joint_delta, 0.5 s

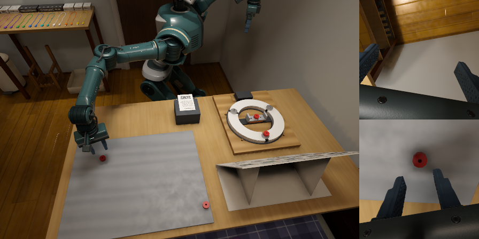R joints 79 140 -94 67 -78 84 -25, -110 -734 78, 0 0 -100, -76 -66 0, 40. L joints 126 40 -96 106 -59 99 -114, 389 151 265, 0 0 -100, 0 100 0, 110. Torso joints 259. Base. Camera 321 -1083 792, -16 63 -76, 96 27 1

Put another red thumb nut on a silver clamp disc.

R552469437466484456391498 B500500500
